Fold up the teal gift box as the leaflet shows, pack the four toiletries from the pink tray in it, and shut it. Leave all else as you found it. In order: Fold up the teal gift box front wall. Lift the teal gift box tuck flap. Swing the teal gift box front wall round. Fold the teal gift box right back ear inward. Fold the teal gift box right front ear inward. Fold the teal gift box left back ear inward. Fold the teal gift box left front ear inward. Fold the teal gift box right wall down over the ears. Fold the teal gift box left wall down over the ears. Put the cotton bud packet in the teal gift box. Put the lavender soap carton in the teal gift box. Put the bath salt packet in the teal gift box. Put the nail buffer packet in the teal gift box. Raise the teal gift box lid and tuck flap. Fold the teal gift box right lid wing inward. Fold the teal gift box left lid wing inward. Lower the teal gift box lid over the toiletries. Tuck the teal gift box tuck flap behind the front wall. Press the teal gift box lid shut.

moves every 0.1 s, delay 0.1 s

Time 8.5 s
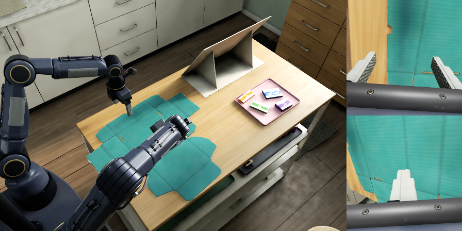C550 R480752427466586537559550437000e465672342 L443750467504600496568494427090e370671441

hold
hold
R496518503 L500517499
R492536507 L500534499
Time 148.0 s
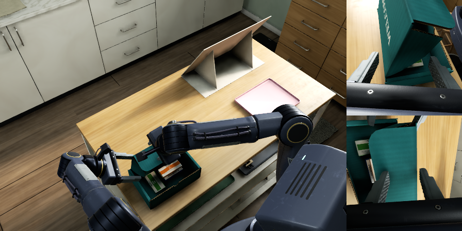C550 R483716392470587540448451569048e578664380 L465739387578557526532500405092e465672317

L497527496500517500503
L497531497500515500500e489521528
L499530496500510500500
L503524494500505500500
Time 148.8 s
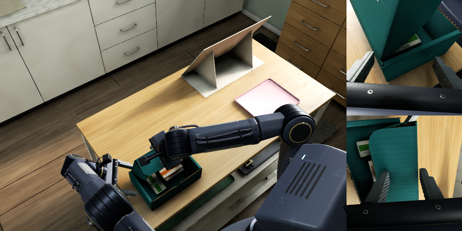C550 R486722389470587540448450569046e580663379 L464755384582557508509501400096e459681328

R512530486
R510530488
R508529490501500500506
R506528494 L502500499499501500500
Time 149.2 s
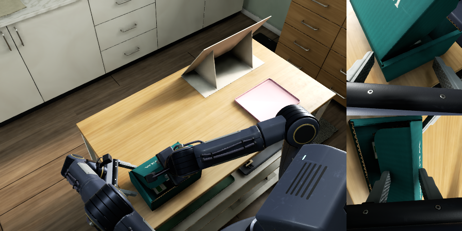C550 R490733383470587539448450569046e581663378 L464755384582557508510501400095e459681328

R503526497500500500510
R502524499500500500500
R501518500
hold
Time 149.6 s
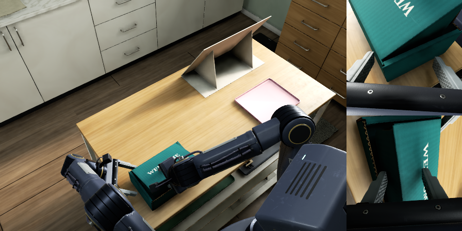C550 R491744382470587539447450569056e578663379 L464755384582557508509500400095e459681328

R500501501
hold
hold
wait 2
R503500497496500497514
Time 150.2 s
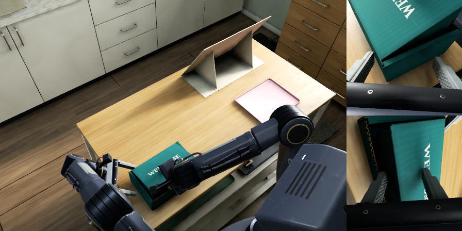C550 R491745382470587539447451569056e578664379 L464755384582557508509500400095e459681328

R506501493491500494528
R507502491489500492500
R508503490489500492500
R506505493493500495500
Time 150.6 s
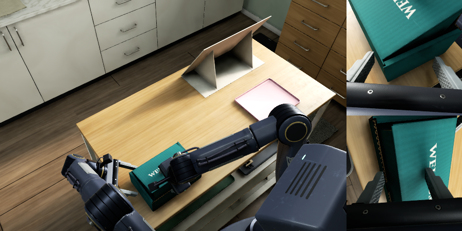C550 R493746378480594527443467575080e577665382 L464755384582557507509500400095e459681329

R504507496
R504510496
R504512496
R504511496
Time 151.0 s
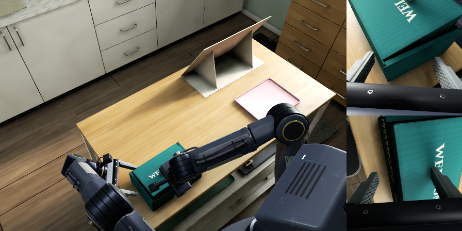C550 R495750377481595525443469576084e576665382 L464755384582557507509500400095e459681329

R503509497
R502508498
R502507499
R501504499
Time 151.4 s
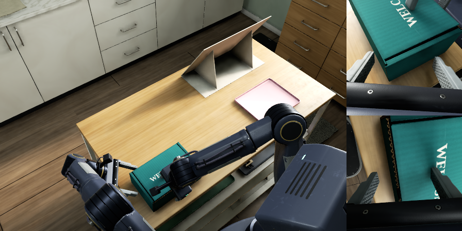C550 R495753376481595525442469576084e575666382 L464755384582557507509500400095e459681329

hold
R501500499
hold
R502497499 L498498498500500501500
R505485496 L485491494500500505500
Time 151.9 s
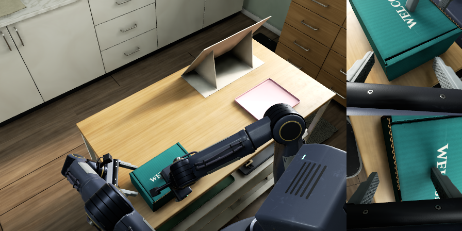C550 R495754376481595525443469576084e575666382 L464755384582557507509500400095e459681329

R509471494 L472484488500500509500
R517464497 L469480481499500514500
R524465503 L473480478498500517500
R532466509 L481477477498500518500
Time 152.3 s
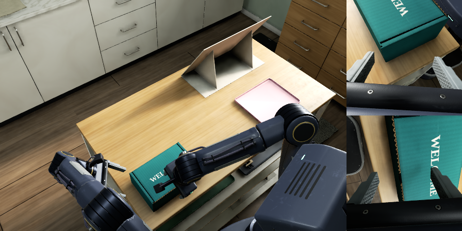C550 R502740375481595524443469576084e586662379 L451748377569572506509500400095e462676322

R536469513 L488476477498500518500
R539469516 L492475477499500519500
R536470514 L494476479499500517500
R522482508 L497485487499500510500
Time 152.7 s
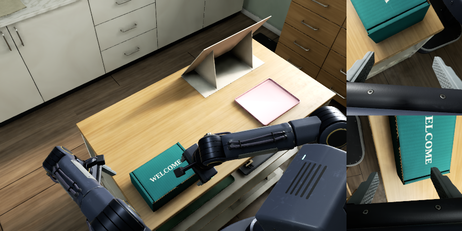C550 R517727381481595524442469576084e606660372 L447738367548587505509501400095e471666310

R508494503 L499495495
hold
hold
hold
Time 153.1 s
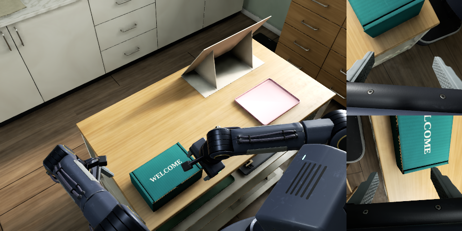C550 R519725382481595524442469576084e608660371 L446737366546589504509500400095e472665308

hold
L502498500
L503498500
hold
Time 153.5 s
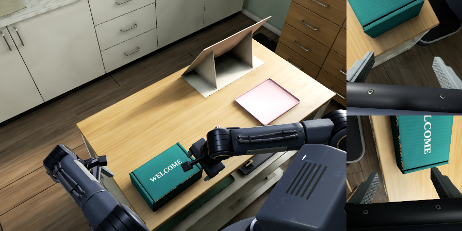C550 R519725382481595524442469576084e608660371 L447736366546589504509500400095e472665308

hold
hold
hold
hold
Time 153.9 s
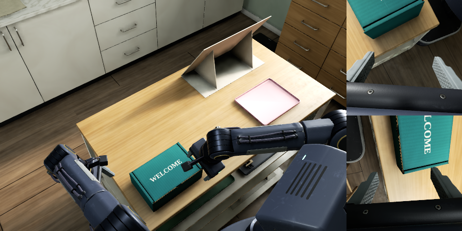C550 R519725382481595524442469576084e608660371 L447736366546589504509500400095e472665308

hold
hold
hold
hold
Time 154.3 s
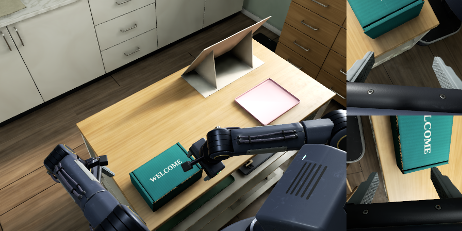C550 R519725382481595524442469576084e608660371 L447736366546589504509500400095e472665308

done
